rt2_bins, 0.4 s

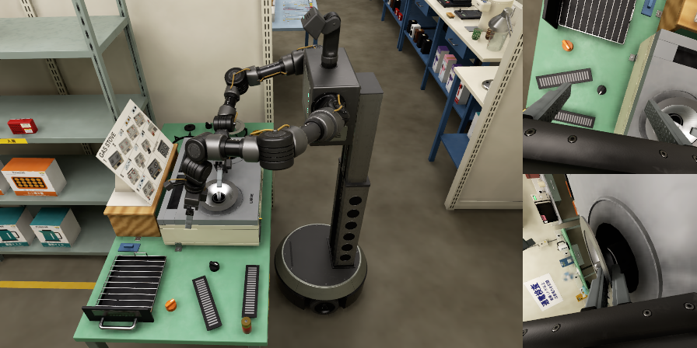R 509 246 1054, 5 86 -50, -2 -50 -86, 8. L 577 506 1166, 24 0 -97, 0 -100 0, 110. Base. Camera 302 1419 2120, 2 -76 -65, -100 0 -4

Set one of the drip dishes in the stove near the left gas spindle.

0 128 128 124 128 128 128 255 128 128 128 128 128 128 0 128 128 128
